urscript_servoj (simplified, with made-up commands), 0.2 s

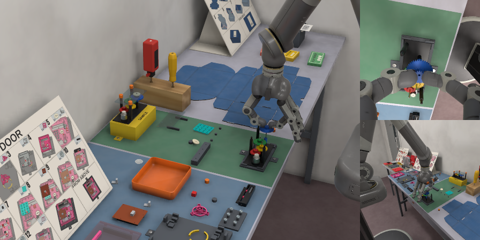R joints -13 19 -35 132 10 40 122, 427 -124 90, 0 1 -100, -98 -18 0, 5, tips 0 -16 158, 30 98 175, 0 13 160, -30 96 176. Torso joints 732. Base. Camera -36 1360 1002, 39 -77 -50, -89 -46 1
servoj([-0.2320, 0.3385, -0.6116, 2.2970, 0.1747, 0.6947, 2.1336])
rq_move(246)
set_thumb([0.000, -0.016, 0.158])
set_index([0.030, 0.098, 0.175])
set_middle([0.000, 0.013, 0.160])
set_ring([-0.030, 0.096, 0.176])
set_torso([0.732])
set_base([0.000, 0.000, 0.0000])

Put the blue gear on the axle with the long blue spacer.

servoj([-0.2115, 0.3559, -0.5886, 2.3082, 0.2207, 0.6586, 2.1103])
rq_move(255)
set_thumb([0.000, -0.011, 0.155])
set_index([0.030, 0.098, 0.176])
set_middle([0.000, 0.005, 0.156])
